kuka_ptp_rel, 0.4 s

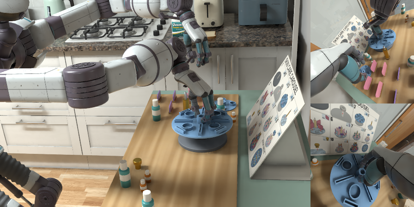R joints 129 17 -98 88 -120 100 -67, 844 7 112, 2 -3 -100, 71 -70 3, 25, tips 22 35 153, 34 81 154, 9 82 154. L joints 137 60 -96 93 106 -58 -15, 807 301 213, 0 -1 -100, -70 72 -1, 34, tips 21 -31 153, 33 -85 154, 9 -85 154. Torso joints 332. Base. Camera 963 -1377 821, -18 89 -42, 98 16 -8

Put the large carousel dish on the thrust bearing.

R: PTP_REL {A1 -0.64, A2 0.04, A3 -0.17, A4 -0.08, A5 -0.39, A6 -0.74, A7 0.43}
R: GRIP(10.8)
L: GRIP(34.4)
